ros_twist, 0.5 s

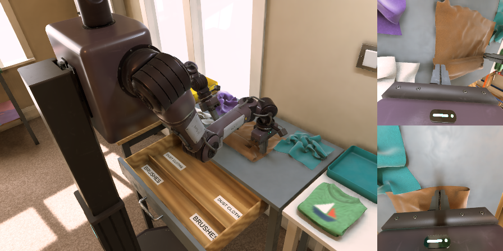R 536 -152 822, 0 0 -100, -100 0 0, 2. L 529 118 833, 5 -53 -84, -3 -85 53, 2. Base. Camera -178 -685 1613, 45 67 -59, 78 -61 -10

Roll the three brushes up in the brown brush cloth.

right_twist: {linear: {x: 0.000, y: 0.000, z: 0.000}, angular: {x: 0.00, y: 0.00, z: 0.00}}
right_gripper: {position: 0.012}
left_twist: {linear: {x: 0.000, y: 0.000, z: 0.000}, angular: {x: 0.00, y: 0.00, z: 0.00}}
left_gripper: {position: 0.014}
cmd_vel: {linear: {x: 0.000, y: 0.000}, angular: {z: 0.000}}
